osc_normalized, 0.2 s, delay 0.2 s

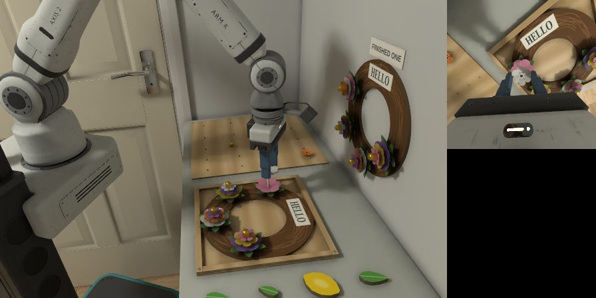R 159 -516 75, 0 -1 -100, -100 10 0, 39. Base. Camera -473 -663 499, 81 33 -50, 33 -94 -8

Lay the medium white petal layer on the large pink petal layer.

[0.000, -0.001, -0.071, 0.000, 0.000, 0.000, 0.31, 0.000, 0.000, 0.000]
